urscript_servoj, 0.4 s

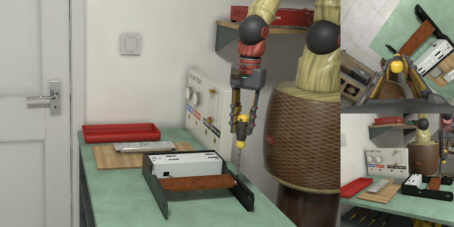R joints -31 -1 47 97 0 36 168, 433 241 248, 0 0 -100, 68 -73 0, 31. Torso joints 418. Camera 976 1344 620, -27 -92 -27, -96 26 5
servoj([-0.5394, -0.0184, 0.8275, 1.7011, -0.0061, 0.6265, 2.9335])
rq_move(196)
set_torso([0.418])

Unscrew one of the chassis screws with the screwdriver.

servoj([-0.5304, -0.0211, 0.8329, 1.7097, -0.0064, 0.6160, 2.8028])
rq_move(213)
